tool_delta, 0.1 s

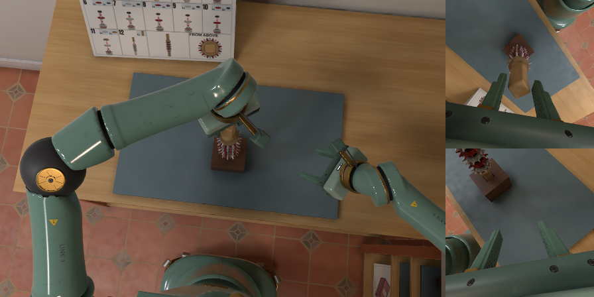R 199 956 175, -47 82 34, 56 -2 83, 59. L -6 805 228, -1 100 -1, -87 -2 -49, 42. Base. Camera 1125, -2 98 22, 100 2 0

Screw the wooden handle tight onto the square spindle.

L500500501500501451500
